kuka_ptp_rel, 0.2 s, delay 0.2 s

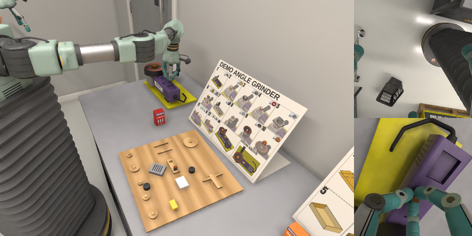R joints 86 54 -88 55 -123 110 9, 547 -504 110, -6 7 -100, -73 68 9, 4, tips 0 -8 146, 9 5 146, -10 6 146. L joints 114 49 -83 116 -113 133 -67, 392 227 338, 0 0 -100, 0 -100 0, 142, tips 0 82 147, 71 -41 147, -71 -41 147. Torso joints 403. Base. Camera -439 -868 663, 75 25 -61, 31 -95 0

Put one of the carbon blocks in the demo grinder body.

R: PTP_REL {A1 -0.11, A2 0.02, A3 0.04, A4 0.12, A5 0.03, A6 -0.11, A7 0.14}
R: GRIP(0.0)
